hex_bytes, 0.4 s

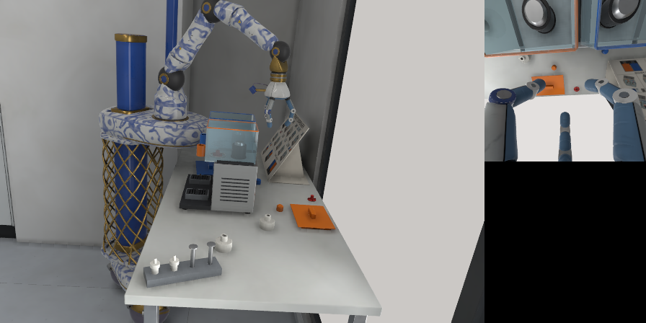R 150 302 1380, 5 100 -3, 53 0 85, 70, tips 0 -43 147, 37 21 146, -37 21 146. Base. Camera 1349, 3 32 95, 100 -9 0

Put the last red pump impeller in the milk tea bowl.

5DBAACC187956BA95E813800800800800800800800800800800800800
